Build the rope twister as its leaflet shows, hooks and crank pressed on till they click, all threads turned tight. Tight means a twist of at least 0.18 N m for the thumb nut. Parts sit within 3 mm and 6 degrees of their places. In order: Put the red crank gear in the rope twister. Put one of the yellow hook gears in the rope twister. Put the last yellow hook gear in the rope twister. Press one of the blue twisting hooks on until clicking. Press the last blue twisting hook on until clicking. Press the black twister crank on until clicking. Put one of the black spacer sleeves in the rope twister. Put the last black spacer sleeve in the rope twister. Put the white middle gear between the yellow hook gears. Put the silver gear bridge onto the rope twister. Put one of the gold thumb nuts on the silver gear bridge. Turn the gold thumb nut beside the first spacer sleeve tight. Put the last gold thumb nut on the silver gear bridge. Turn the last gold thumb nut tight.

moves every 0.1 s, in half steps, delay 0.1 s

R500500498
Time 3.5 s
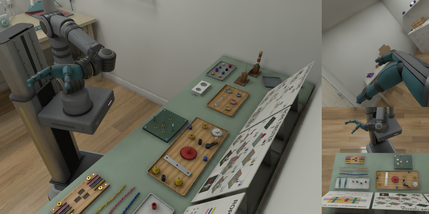C540 R426589381492497400401492508081t513490603i518589604m503590605e399585478

R502500499 B503495500
B510484500
B518471500
B523464500
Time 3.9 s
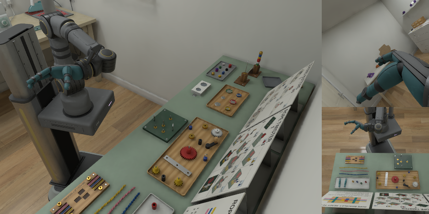C540 R427589378492496400401492508081t513490603i518589604m503590605e400585475

B522466500
B516476500
hold
hold
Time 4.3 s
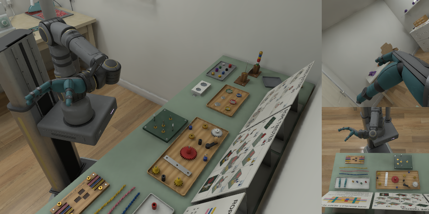C540 R433590363492497400401492508081t513490603i518589604m503590605e405585461

hold
R500502500 B500499500
R503518497e500516500
R501536496e500534500
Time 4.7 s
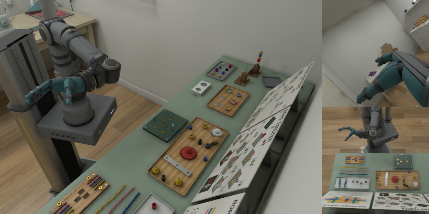C540 R432589364492497400401492508081t513490603i518589604m503590605e405585460

R502552500e500550500
R502558500e500556500
R502554499e500556500
R500542498e500548500
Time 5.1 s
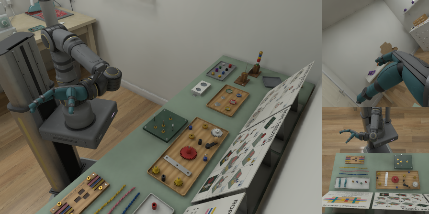C540 R432597364492497400401492508081t513490603i518589604m503590605e405591460

hold
hold
hold
hold
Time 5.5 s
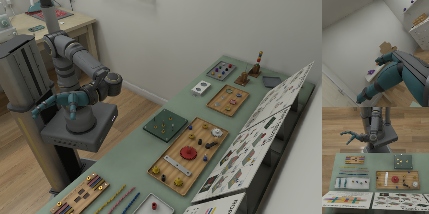C540 R432601363492497400401492508081t513490603i518589604m503590605e405597460

hold
Ri499500500m500489500
Ri497500500m500467492
Ri496500500m501453473
Ri496500500m502462461
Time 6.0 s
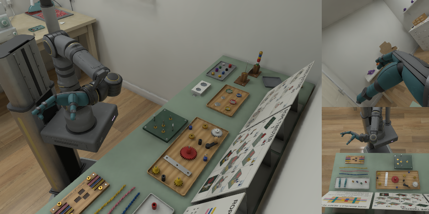C540 R432601363492497400401492508075t513490603i516589604m503565601e405597460

Rm502481467
Rm501495483
hold
hold
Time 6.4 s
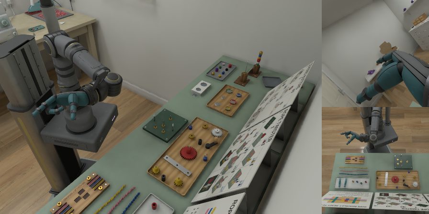C540 R432601363492497400401492508061t513490603i513589604m505537563e405597460

R502498499t500504501i500491501
R502496499t500510501i500486501
Rt500512501i500485501
Rt500513500i500487500
Rt500511500i500487500
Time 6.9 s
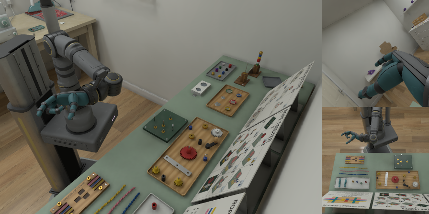C540 R432601363492497400401492508045t513499605i513575605m505537563e405597460

R500500500t500512500i500493500
Rt500511500i500495500
Rt500503500i500496500m500500499
Rt500511498i501485497m500500498
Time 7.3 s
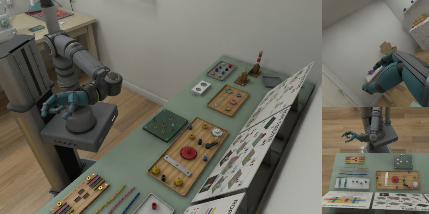C540 R432601364492497400401492508025t513513605i513564605m505537563e405597460

Rt500501500i500499500m500500499
R505500497t500505499i500497499
R515504489500494500500t500499500i500506501m500500501
R536510478498482501500i500504501
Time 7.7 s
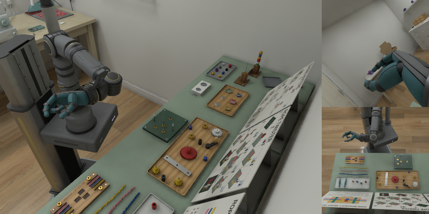C540 R432601364492497400401492508016t513518604i513557605m505537561e405597460

R567518463495466503500t500498501
R605530452495448505500
R643548445497432505500
R683568450502416509500
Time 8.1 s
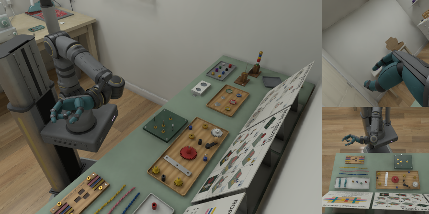C540 R441603359507495400401491494019t513517605i513561606m505537562e407597458

R718594467510402511500
R746624496519392515500e556510473
R759658537530384522500e568514484
R760692582542380531500e580518501
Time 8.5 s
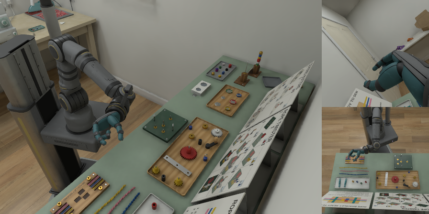C540 R474616353552499415415487448020t513517605i513561606m505537562e414598452

R747722626555380542500e589522516
R699728654561396552500e587526532
R649718666561412562500e587532548
R602696665555432569500e583536564
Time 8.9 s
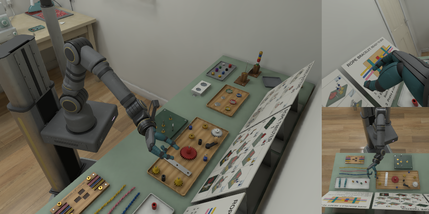C540 R515649370589529465465495406019t513517605i513561606m505537562e427601453

R557662652545450575500e573540580
R521622631530470577500e560542591
R499580607515484574500e546544598
R488536583501496564500
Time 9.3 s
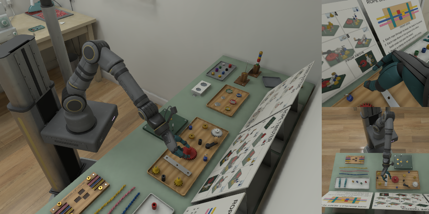C540 R528679397575566506496515401019t513517605i513561606m505537562e440608464

R486502565491504553500
R489476555484510541500
R491464545480512530500
R491462535480510522500
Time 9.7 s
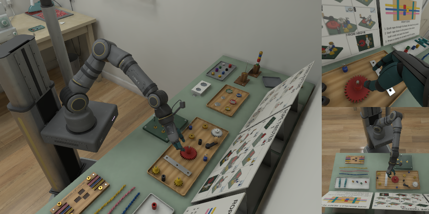C540 R525684409550586505492511401019t513517605i513561606m505537562e444614480

R494470523486508513500
R497482512492504508500
hold
hold
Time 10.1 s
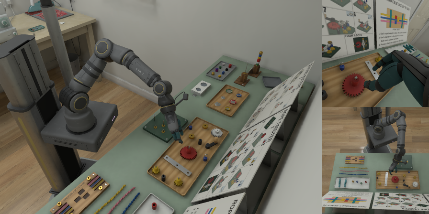C540 R523679414542591495486501401019t513517605i513561606m505537562e444619488

hold
R507512498
R514526495
R522542493
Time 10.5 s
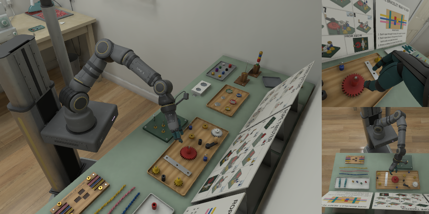C540 R523678414541591494486500401019t513517605i513561606m505537562e444619488

R527550492
R524548494
R520542495
R511526497
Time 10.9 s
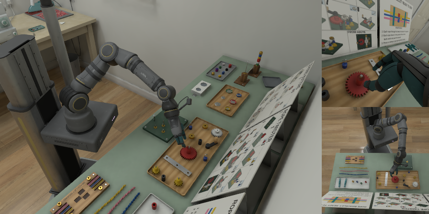C540 R527686413541591494486500401019t513517605i513561606m505537562e449623488

hold
hold
hold
R500500498
hold
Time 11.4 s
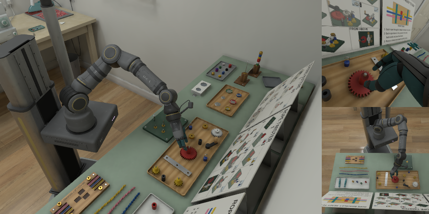C540 R528689413541591494486500401019t513517605i513561606m505537562e451625487

R504508499
R513524499
R517536498
R519542497
R516534496
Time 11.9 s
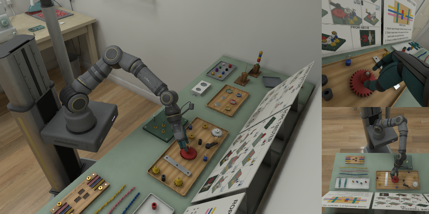C540 R530692413541591494486500401019t513517605i513561606m505537562e452627487

hold
R505508497
hold
Rt500507500i500494500
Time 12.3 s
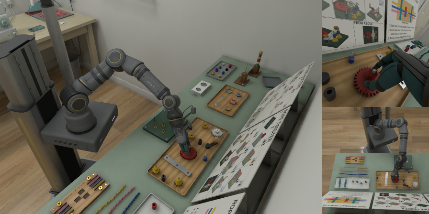C540 R532696413541591494486500401019t513517605i513561606m505537562e455630486

hold
Rt500506500i500494500
Rt500505500i500494500
Rt500502500i500494500
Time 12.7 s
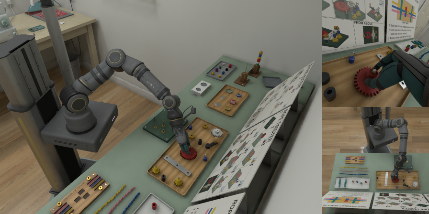C540 R532696412541591494486500401011t513523605i513556606m505537562e455630486

Rt500504499i500495499
Rt500508497i501492497m500500498
Rt501512496i502490496m500500497
hold
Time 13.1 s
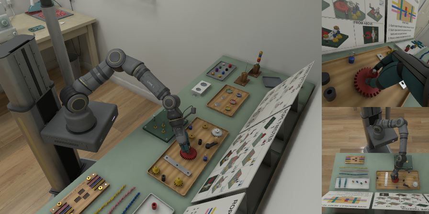C540 R532696412541591494486500401009t513524605i513553605m505537561e455630486

Rt501513497i502488497m500500497
Rt501512497
Ri501487496m500500497
hold
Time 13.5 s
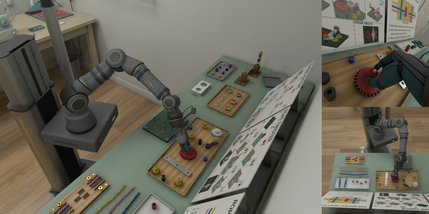C540 R532696412541591494486500401008t513525604i514554606m505537558e455630486

Rt501513496m500500497
R498496500
R498482500m500500498
R497462503500498500500
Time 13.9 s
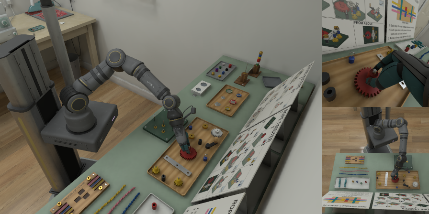C540 R532696413541591494486500401008t513525604i513553606m506537555e455630486

R493438519500492500500m500501498
R486422540500486500500
R477420570500478500500
R468430595500472500500
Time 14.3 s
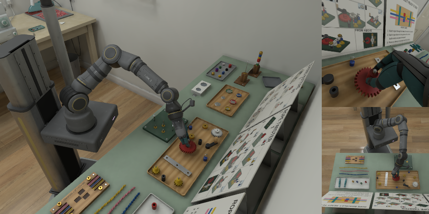C540 R531687416541591496490500400008t513525604i513553606m506538553e451625487

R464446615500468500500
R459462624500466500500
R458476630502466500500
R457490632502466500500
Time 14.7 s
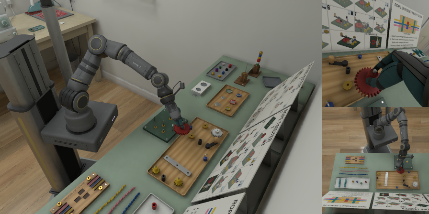C540 R525678435542591503508499400008t513525604i513553606m506538553e436616493

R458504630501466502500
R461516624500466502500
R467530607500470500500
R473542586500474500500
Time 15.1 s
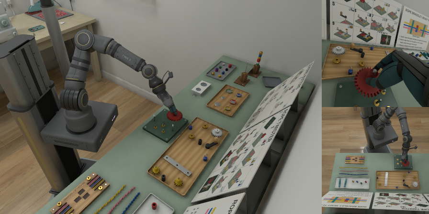C540 R518678456540591511527500404008t513525604i513553606m506538553e420612498

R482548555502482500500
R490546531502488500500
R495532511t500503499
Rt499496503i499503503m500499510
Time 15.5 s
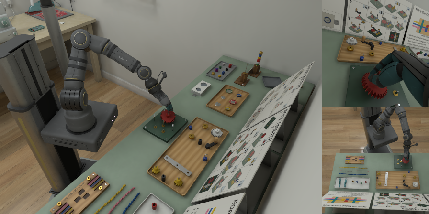C540 R515686465539591515536500407000t513534602i514544603m506538553e415613500

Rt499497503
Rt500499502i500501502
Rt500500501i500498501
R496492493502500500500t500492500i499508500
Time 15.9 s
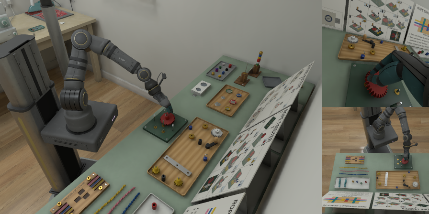C540 R515687466539591516537500407000t513532604i514546606m506537562e416613500

R488484483506502499500t500486500i499514499
R475472469513504499500
R461464456523508497500
R455468450530510497500
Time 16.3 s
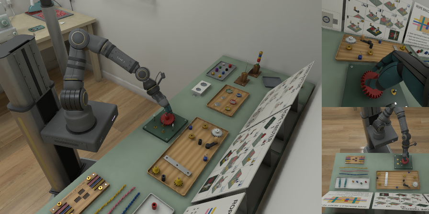C540 R512684463540590519536503407015t512520605i513558605m506537563e414611498

R453478447536512496500
R465500458532512497500
R481516475525510498500
R494522490515506499500
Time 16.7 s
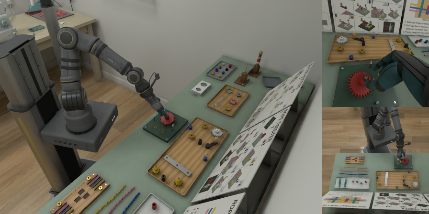C540 R506681456543584532530520407018t513518605i513560605m506537563e408603486

hold
hold
hold
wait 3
R503498497
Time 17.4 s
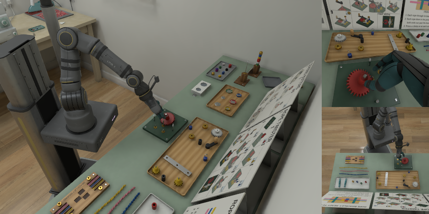C540 R505683456544583535528524407018t513518605i513560605m506537563e409602483

hold
hold
hold
R505508503498500500500
R510520509496500499500
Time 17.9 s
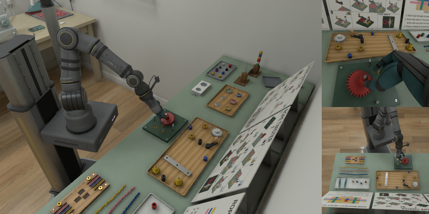C540 R506683455544583535528524407018t513518605i513560605m506537563e409602482

R515530514494502501500
R519534515494502501500
R517532514
R514528512
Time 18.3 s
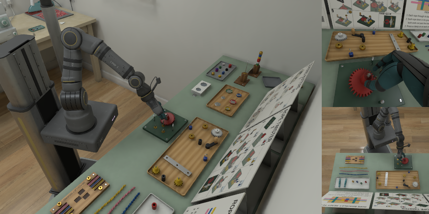C540 R507687457544584532528521406018t513518605i513560605m506537563e413603486

R509518506
hold
hold
Rt500504500i500499500
